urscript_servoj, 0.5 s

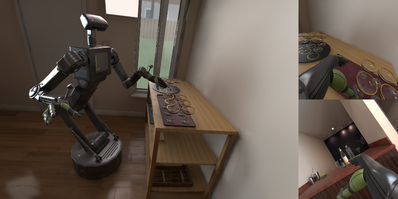R joints -41 25 38 129 131 41 -29, 314 -574 1031, 95 -30 -12, -23 -89 40, 96, tips 15 -12 123, 21 106 124, 4 106 125, -13 107 122, -28 104 102. L joints 27 13 -24 114 -17 -89 102, 575 173 982, 70 -32 -64, -42 -91 0, 96, tips 16 13 123, 21 -105 124, 4 -107 125, -12 -106 122, -28 -104 102. Torso joints 428. Base. Camera 792 -973 1386, -25 88 -42, 95 31 9
servoj([-0.7212, 0.4395, 0.6639, 2.2492, 2.2872, 0.7153, -0.5084]) # right
rq_move(0) # right
set_thumb([0.015, -0.012, 0.123]) # right
set_index([0.021, 0.106, 0.124]) # right
set_middle([0.004, 0.106, 0.125]) # right
set_ring([-0.013, 0.107, 0.122]) # right
set_little([-0.028, 0.104, 0.102]) # right
servoj([0.4679, 0.2189, -0.4269, 1.9926, -0.3039, -1.5534, 1.7863]) # left
rq_move(0) # left
set_thumb([0.016, 0.013, 0.123]) # left
set_index([0.021, -0.105, 0.124]) # left
set_middle([0.004, -0.107, 0.125]) # left
set_ring([-0.012, -0.106, 0.122]) # left
set_little([-0.028, -0.104, 0.102]) # left
set_torso([0.428])
set_base([0.000, 0.000, 0.0000])

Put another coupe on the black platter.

servoj([0.5182, 0.2147, -0.4989, 1.9242, -0.2886, -1.5295, 1.8387]) # left
set_thumb([0.015, 0.013, 0.123]) # left
set_index([0.021, -0.106, 0.124]) # left
set_middle([0.004, -0.107, 0.126]) # left
set_little([-0.028, -0.105, 0.102]) # left
set_base([0.000, 0.000, -0.0003])
